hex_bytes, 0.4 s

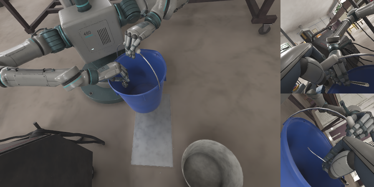R -146 485 410, 46 89 8, 69 -41 59, 0, tips 15 44 120, 20 57 121, 7 50 122, -12 48 118, -28 53 107. L -105 387 450, -43 81 -41, 57 59 56, 0, tips 15 -44 121, 22 -50 120, 6 -44 121, -12 -47 119, -28 -97 101. Camera 833, -13 83 55, 99 15 0

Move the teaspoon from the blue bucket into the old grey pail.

5826EF5967F456F7B7FFF7EC79C84280C85882A7F385883E8008178058008008008007FF800800800800FFF80080080080080080080080080080080080080080F808
